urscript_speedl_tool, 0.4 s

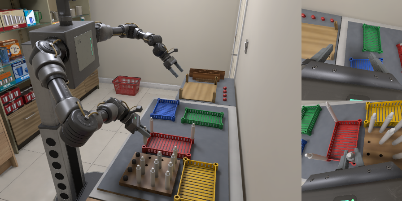R -22 652 942, 71 71 2, 3 0 -100, 18. L 191 537 1507, 65 71 -27, -39 0 -92, 110. Base. Camera 781, 0 45 90, 100 1 0

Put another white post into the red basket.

speedl(in_tool([-0.018, -0.013, -0.003, 0.01, 0.00, -0.02]), a=5) # right
rq_move(254) # right
speedl(in_tool([0.000, 0.000, 0.000, 0.00, 0.00, 0.00]), a=5) # left
rq_move(0) # left
set_base([0.000, 0.000, 0.000])
